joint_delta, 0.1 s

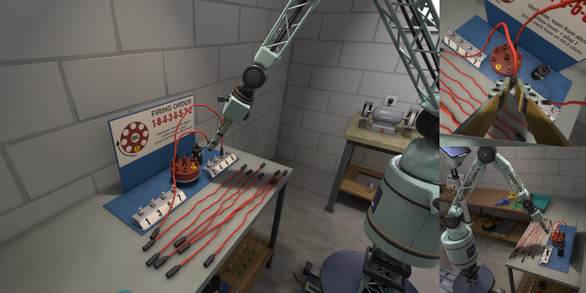R joints -23 34 117 6 1 -14, 790 316 198, 43 18 -88, 48 -87 6, 16. Torso joints 143. Base. Camera 249 1042 661, 51 -73 -47, -81 -58 2

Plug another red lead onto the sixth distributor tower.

R484532494639397461484 B500500500
